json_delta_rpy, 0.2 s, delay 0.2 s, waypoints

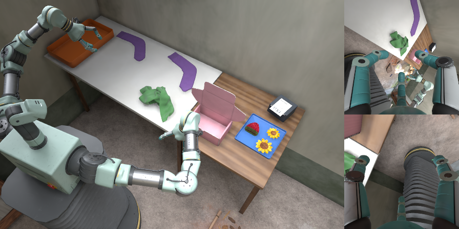R 417 -409 140, 1 30 -95, -100 9 2, 142, tips 0 -82 147, 71 41 147, -71 41 147. L 620 147 425, 35 -50 -79, 78 -31 54, 66, tips 0 41 147, 35 -21 147, -35 -21 147. Base. Camera -211 -709 1345, 52 26 -81, 42 -91 -2

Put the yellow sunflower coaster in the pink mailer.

{"right": {"position": {"x": 11.9, "y": -26.3, "z": 16.1}, "rotation": {"roll": -9.2, "pitch": 1.0, "yaw": -3.3}, "thumb": {"thumb_x": 0.0, "thumb_y": 0.1, "thumb_z": 0.0}, "index": {"index_x": -0.1, "index_y": -0.1, "index_z": 0.0}, "middle": {"middle_x": 0.1, "middle_y": 0.0, "middle_z": 0.0}}, "left": {"position": {"x": 0.0, "y": -0.6, "z": 0.1}, "grip": 0.47, "thumb": {"thumb_x": 0.0, "thumb_y": -0.2, "thumb_z": 0.0}, "index": {"index_x": 0.2, "index_y": -0.4, "index_z": 0.2}, "middle": {"middle_x": -0.2, "middle_y": -0.4, "middle_z": 0.2}}}
